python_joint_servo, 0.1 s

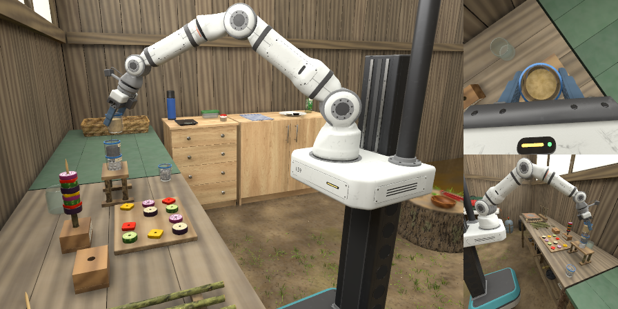R joints 36 46 70 0 32 0, 694 -454 291, 43 -31 -85, -59 -81 0, 56. Torso joints 587. Base. Camera 798 739 483, -42 -86 -27, -90 44 0
arm.servo_j([0.621, 0.798, 1.225, -0.002, 0.566, 0.008])
arm.gripper.move(0.056)
torso.move(0.587)
base.move(0.000, 0.000, 0.000)

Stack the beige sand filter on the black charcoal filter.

arm.servo_j([0.610, 0.835, 1.160, -0.009, 0.589, 0.011])
arm.gripper.move(0.050)
